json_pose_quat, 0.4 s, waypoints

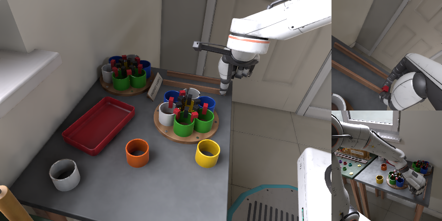R 467 -195 33, 0 -7 -100, 9 -99 7, 0, tips 22 51 176, 23 82 177, 9 64 90, -14 60 80, -31 59 72. Base. Camera 432 476 493, 25 -70 -67, -93 -37 5
{"arm": {"position": [0.467, -0.195, 0.033], "rotation": [0.033, 0.998, 0.047, -0.002], "gripper": 0.000, "thumb": [0.022, 0.051, 0.176], "index": [0.023, 0.082, 0.177], "middle": [0.009, 0.064, 0.090], "ring": [-0.014, 0.060, 0.080], "little": [-0.031, 0.059, 0.072]}, "base": [0.000, 0.000, 0.000]}

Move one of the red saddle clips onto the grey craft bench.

{"arm": {"position": [0.467, -0.194, 0.025], "rotation": [0.033, 0.998, 0.046, -0.002], "thumb": [0.022, 0.050, 0.176], "index": [0.023, 0.083, 0.177], "middle": [0.009, 0.064, 0.091], "ring": [-0.014, 0.061, 0.079], "little": [-0.030, 0.059, 0.073]}}
